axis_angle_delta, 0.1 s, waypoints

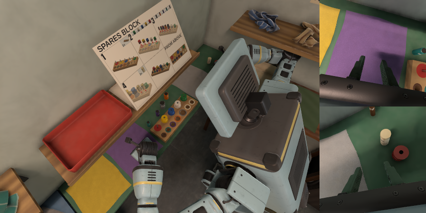R 473 -494 55, 51 -17 -84, -31 -95 0, 55. L 546 306 83, 50 -5 -86, -8 -100 1, 38. Base. Camera 235 456 969, 35 -41 -84, -82 -57 -6

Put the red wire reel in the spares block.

right position: -0.1 -5.5 -0.1; rotation: -0.11 -0.23 0.97 2.8
left position: -0.1 -0.1 0.0; rotation: 0.48 -0.16 -0.87 0.5
base: 0.0 0.0 0.0
